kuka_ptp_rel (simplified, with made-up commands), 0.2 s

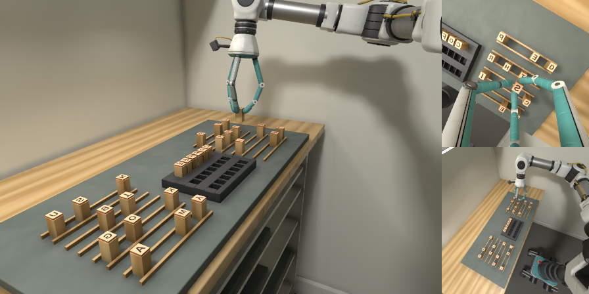R joints 90 72 -77 86 -84 96 -75, 526 -402 116, 0 15 -99, 0 -99 -15, 17, tips 0 -12 198, 15 6 199, -15 7 199. Torso joints 306. Base. Camera 154 386 339, 45 -82 -36, -88 -48 -1

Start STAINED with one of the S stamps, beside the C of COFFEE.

PTP_REL {A1 -0.56, A2 -1.53, A3 0.68, A4 6.12, A5 0.23, A6 -0.71, A7 7.56}
GRIP(2.4)
